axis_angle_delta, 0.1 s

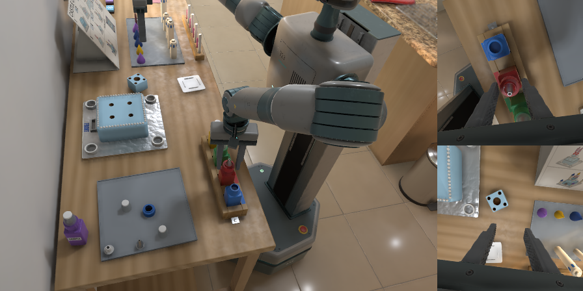R 458 -498 1068, 0 0 -100, -26 -96 0, 56. L 398 125 963, 0 1 -100, 91 -42 -1, 47. Base. Camera 768 632 1767, -35 -55 -75, -89 45 9

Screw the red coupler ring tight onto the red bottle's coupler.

right position: 0.0 0.0 0.0
left position: 0.0 0.0 -0.1; rotation: -0.96 -0.20 -0.20 0.5; gripper: 0.7
